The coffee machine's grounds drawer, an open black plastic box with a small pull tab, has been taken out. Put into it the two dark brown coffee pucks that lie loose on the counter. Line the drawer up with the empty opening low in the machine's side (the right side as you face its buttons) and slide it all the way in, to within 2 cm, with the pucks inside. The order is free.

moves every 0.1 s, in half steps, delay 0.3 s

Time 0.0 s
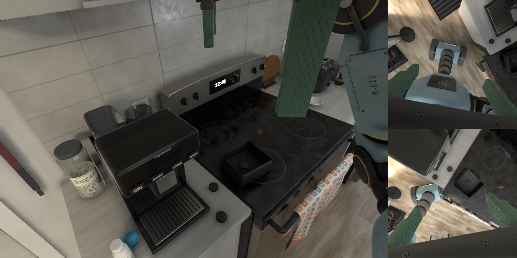C538 R508531380500600500511500599110e556507333 L514522267500600501512499599110e544505211

hold
R501508498
R505522494502498501491e502494471
R510546487502496504500e501490440
R514572478501494506493e495492418
R518592473501492506500e485502408
R522604471501492508492e476514406
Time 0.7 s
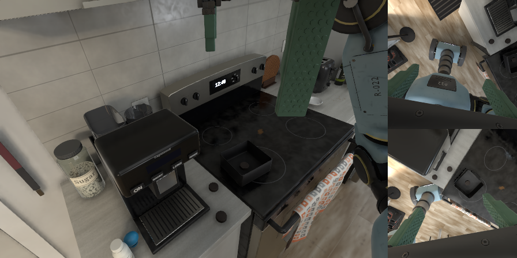C538 R509537379499600500510500600101e556506327 L514522267500600501512500599110e544506211

R523610473501492508500
R525608471501490508493
R525610471500490507500
R523610470500492507494e477522455
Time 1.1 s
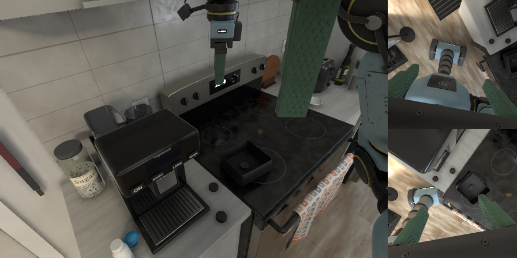C538 R513558373492600501504500600086e553508308 L514522267500600501512499599110e544506211

R519610469500492507500e461532455
R516610469500492507496e467526470
R515610471498492509500
R513608473500490510496
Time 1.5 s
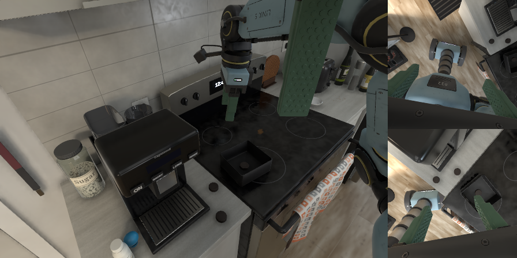C538 R517582366486599500497500600073e549512298 L514522267500600501512499599110e544506211

R508608473500490510500
R502608471498490509500e484500543
R497610470498492509500e481500564
R496608472498492509500e474506576
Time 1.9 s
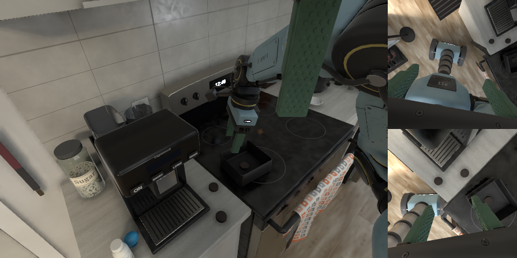C538 R520605360479598499491499600065e545514299 L515522267500600501512499599110e544505211

R496608472498492509500e459522580
R492610471497490510500e431554558
R486608472497490510500e415580536
R482608474498490509500e406604508
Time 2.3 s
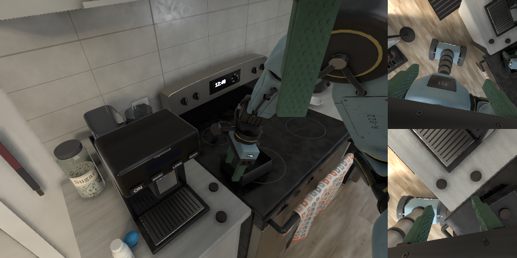C538 R519629354473596496484500599065e539516315 L514522267499600501512499599110e544505211

R484602475498492509500e409624481
R487596475500492510500e422632463
R487576480498494509500e447610464
R493550487498496506500e471574478
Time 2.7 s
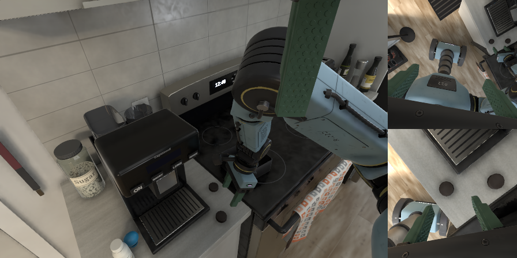C538 R516652349468594492478501597065e520537317 L514522267499600501512499599110e544505211

R495526494499498504500e487540487
hold
R500500500
R500500500
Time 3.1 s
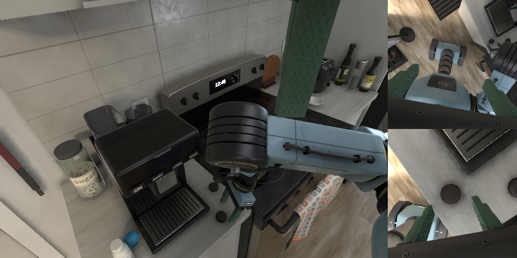C538 R514664346464593490474500597065e512554312 L514522267500600501512499599110e544506211

hold
R496498499
R492496497
R488500496e500502487
R485508496e498514483
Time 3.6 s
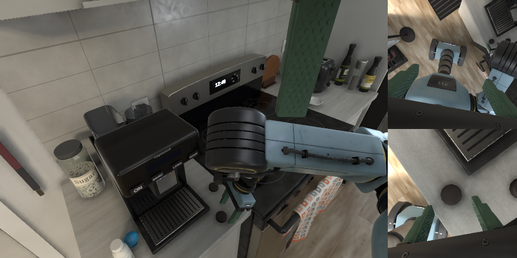C538 R514664346464593491474500597065e512554312 L514522267500600501512499599110e544506211

R485516496e495520484
R488522496e494524488
R492520497e495522494
R496512499e496516495
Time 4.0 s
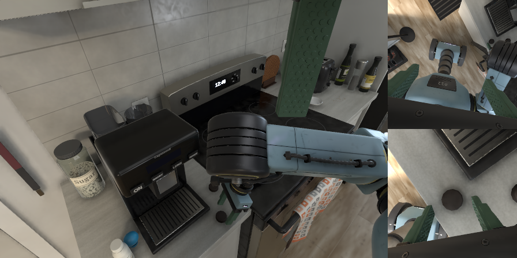C538 R511666345464593491474500597065e512557309 L514522267500600501512499599110e544506211

R497506500
hold
hold
R500500500500500500496
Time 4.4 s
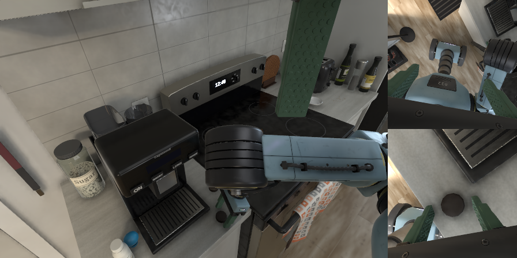C538 R510669345464593490474500597065e511560308 L514522267500600501512499599110e544505211

hold
R500500500500500500496
hold
R500500500500500500496
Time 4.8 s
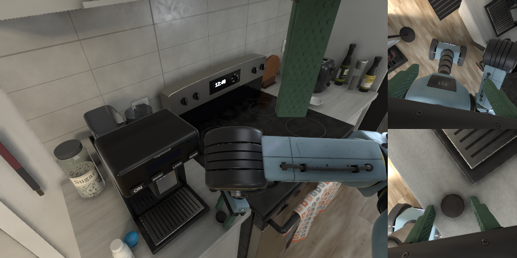C538 R510669345464593490474500597061e511560308 L514522267500600501512499599110e544505211

hold
R500500500500500500496
hold
R500500500500500500496
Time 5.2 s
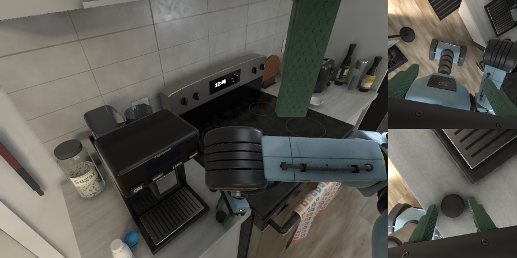C538 R510669345464593490474500597053e511560308 L514522267500600501512499599110e544505211

hold
R500500500500500500496
hold
R500500500500500500496
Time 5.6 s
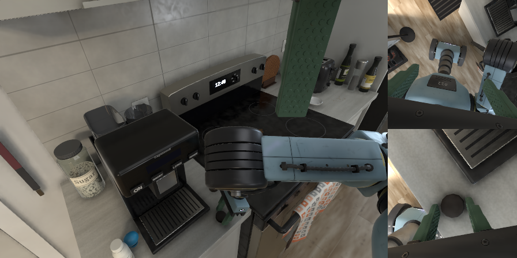C538 R510669345464593490474500597045e511560308 L514522267500600501512499599110e544505211

hold
R500500500500500500496
hold
R500500500500500500496
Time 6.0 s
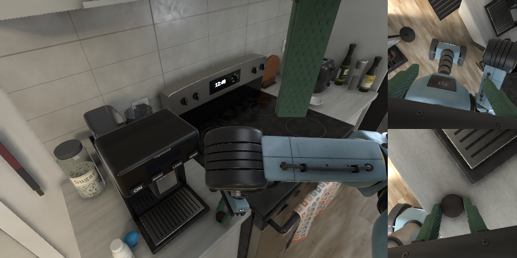C538 R510669345464593490474500597036e511560308 L514522267500600501512499599110e544505211

hold
R500500500500500500496
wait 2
R500488500
R500474500
R502452504500498500500
R507436510500496497500
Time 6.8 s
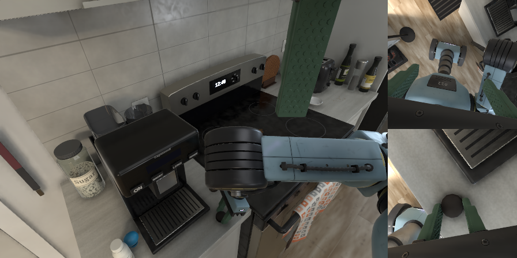C538 R510668345464593490474500597035e511559307 L514522267500600501512499599110e544505211

R519436537502494494500
R533446566503490492500
R541456584503486490500e507470566
R547460594504484488500e508476572
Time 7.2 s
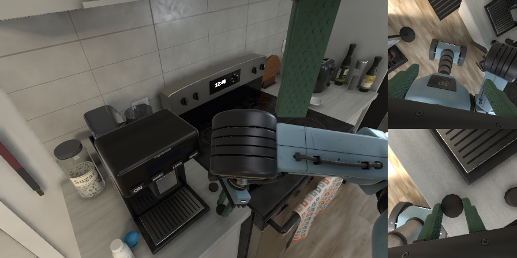C538 R512656348466593490472499596035e514549307 L514522267500600501512499599110e544505211

R550462596505484486500e509484567
R551462594505484486500
R550460596507484488500
R548466592506486489500
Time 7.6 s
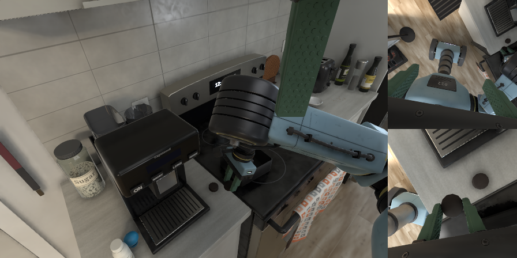C538 R521647367474596489461500592035e516544322 L514522267500600501512499599110e544505211

R540486576504488491500
R529508555505490494500
R514522528
R504526508
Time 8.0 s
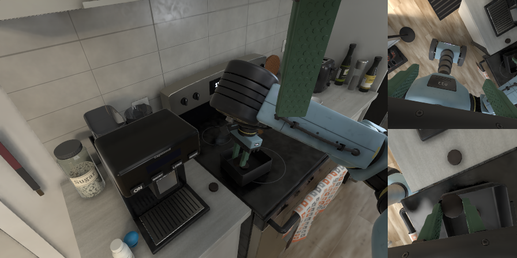C538 R531641386483598490452500587035e518544335 L514522267500600501512499599110e544506211

R500520500
hold
hold
hold
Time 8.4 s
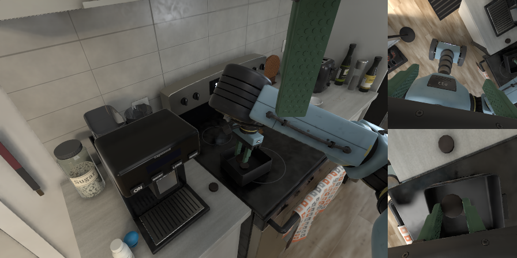C538 R533645389485598491450500586035e517548339 L514522267500600501512499599110e544506211

R498506499
R498518499
R498536499
R497550500
R496558499
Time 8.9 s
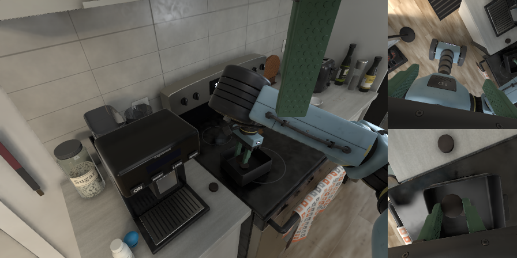C538 R533646389484598491450500586035e517549340 L514522267500600501512499599110e544506211

R497558498
R497550498e497528518
R498540499
R500526500
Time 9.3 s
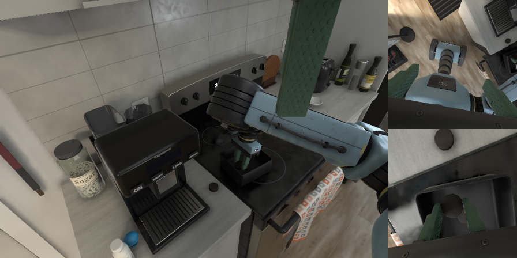C538 R532657389485598491450500586035e515557343 L514522267500600501512499599110e544506211

R500514500500500500514
R500504500
hold
hold
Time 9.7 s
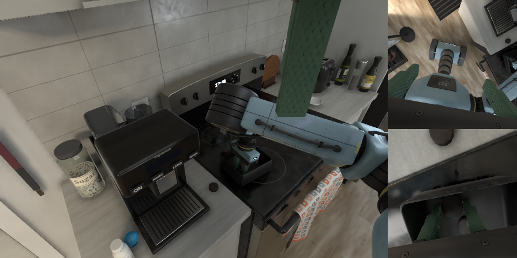C538 R532665389485598491450500586035e515561346 L514522267500600501512499599110e544505211

R500500500
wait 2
R500490500
R500476500
R500456500
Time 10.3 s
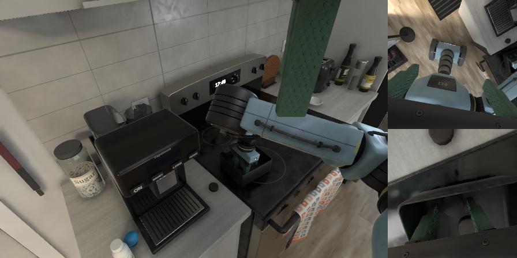C538 R532665389485598491450500586049e515561346 L514522267500600501512499599110e544505211

R498438499
R496424499
R494424498500500500503
R485440493500502500500
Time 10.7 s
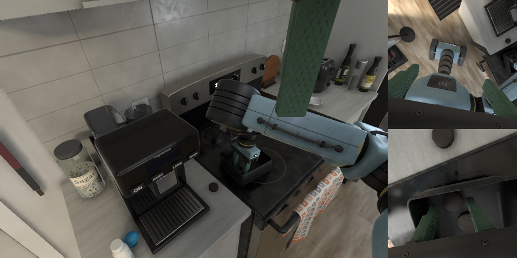C538 R532656389484598491450500586049e516555343 L514522267500600501512499599110e544505211

R473462487499504502503
R457492477498506503500
R442516471496508505505
R431540465495510506500
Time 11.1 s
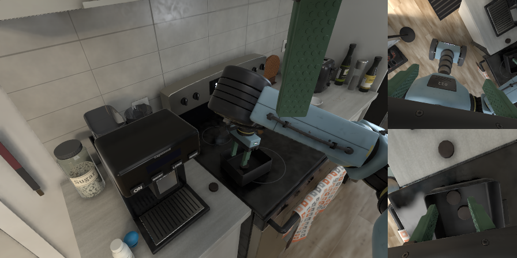C538 R529643387484598492451499587055e517547335 L514522267500600501512499599110e544505211

R424554462497512508503e487526480
R431560465497510508500
R445554473498508506500
R471544485
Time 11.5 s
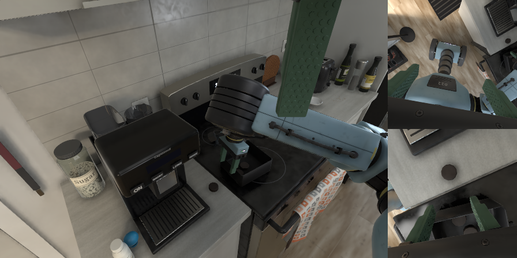C538 R515651380479597490457500590063e514550329 L514522267500600501512499599110e544505211

R489532494
R500516500
R500506500499500502500
R500500500
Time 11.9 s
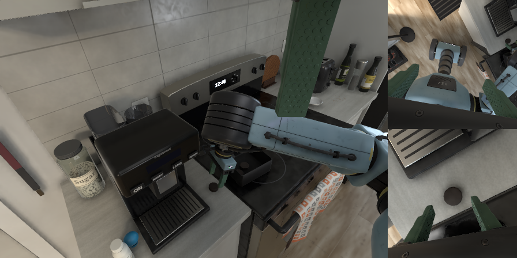C538 R507660376477597490461500592063e512556328 L514522267500600501512499599110e544506211

hold
hold
R498504499
R497512498e493520490
R494522498e488538483
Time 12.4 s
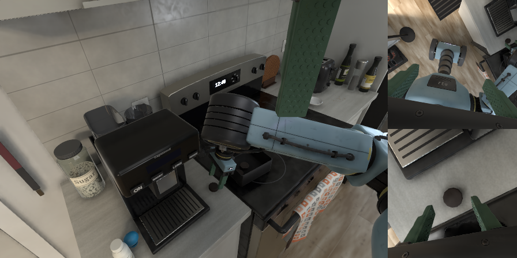C538 R507661376476597490461500592063e512557329 L514522267500600501512499599110e544506211

R492528497e490534490
R492528497e494526498
R494526498
R496520499
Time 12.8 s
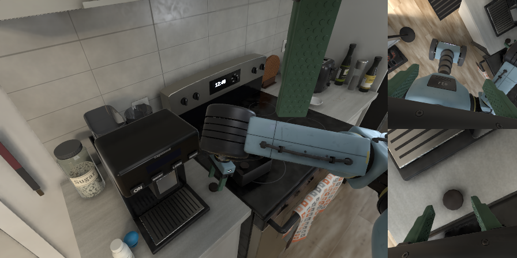C538 R506665376476597490461500592063e510563327 L514522267500600501512499599110e544506211

R496512499e496516492
R498504499e496516489
Re497506490
hold
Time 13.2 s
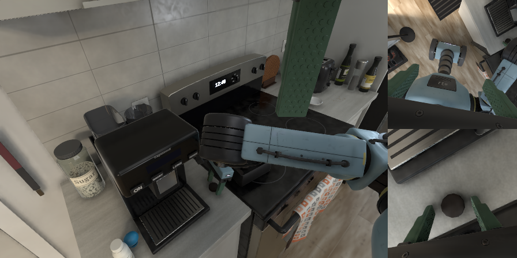C538 R505669376476597490461500592063e509567327 L514522267500600501512499599110e544506211

R500500500500500500496
hold
R500500500500500500496
hold
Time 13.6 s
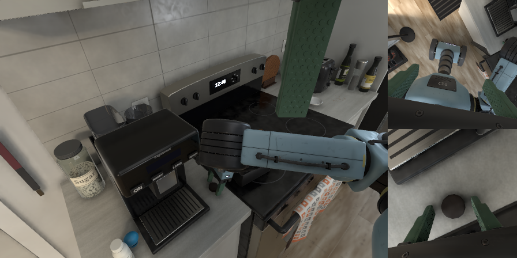C538 R505669375476597490461500592059e509568326 L514522267500600501512499599110e544505211

R500500500500500500496
hold
R500500500500500500496
hold
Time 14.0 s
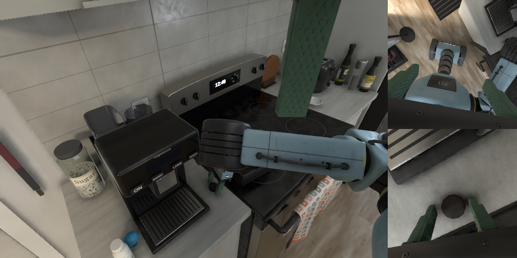C538 R505669375476597490461500592051e509568326 L514522267500600501512499599110e544505211

R500500500500500500496
hold
R500500500500500500496
hold
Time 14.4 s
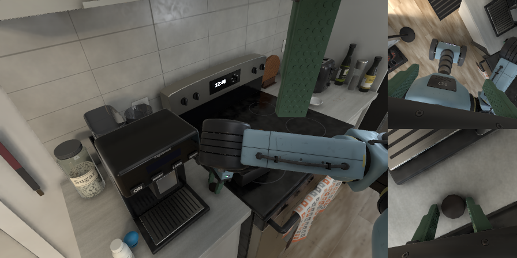C538 R505669375476597490461500592043e509568326 L514522267500600501512499599110e544505211

R500500500500500500496
hold
hold
R500500500500500500496
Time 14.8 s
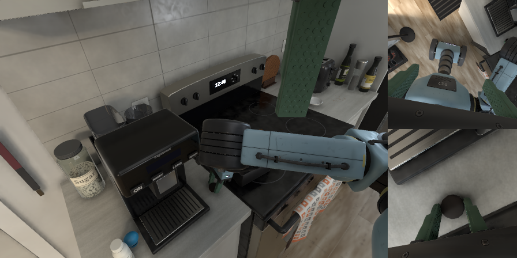C538 R505669375476597490461500592037e509568326 L514522267500600501512499599110e544505211

hold
R500500500500500500506
hold
R500498500
R500490500
R500476500
R500454500
R500436500500498500500
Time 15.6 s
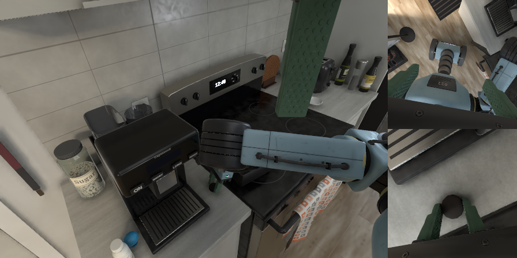C538 R505669375476597490461500592035e509567326 L514522267500600501512499599110e544505211

R506432502500492500500
R514438505500486497500
R526450509500476497500
R533462513501466498500
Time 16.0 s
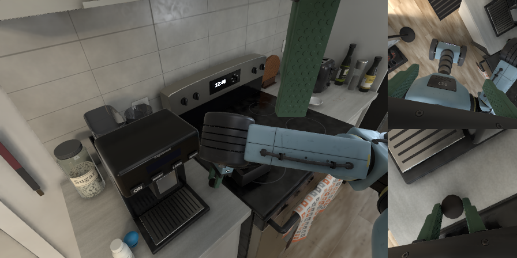C538 R505658376476597490460499591035e511559323 L514522267500600501512499599110e544505211

R542472514501460498500
R546480515501456498500e508486529
R548484516501452498500e508488532
R548488519502450497500e507494530
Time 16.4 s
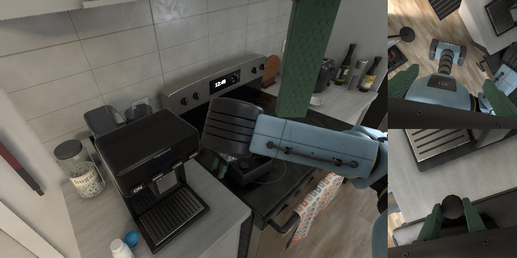C538 R511648378480597486442499582035e512554325 L514522267500600501512499599110e544505211

R548488519502450497500
R549486518501450498500
R549486518501450498500
R551488519501450498500
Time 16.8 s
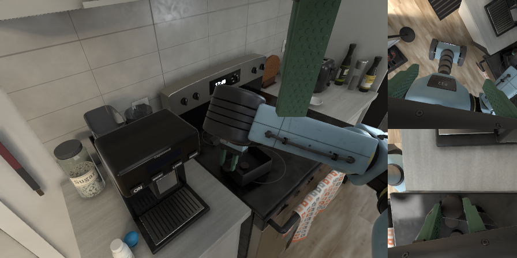C538 R521645381487597481417499556035e514552331 L514522267500600501512499599110e544505211

R550488520503452500500
R550486520503452500500
R548486519504450498500
R550488520504450498500
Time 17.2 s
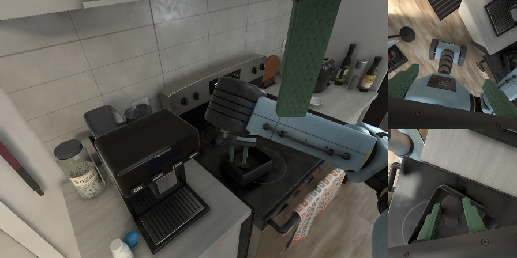C538 R532642385495598479402500522035e515551336 L514522267500600501512499599110e544505211

R548490519503450500500
R547494518502454501500e515484524
R539506515500462500500e512492524
R529520512501472498500e507504523
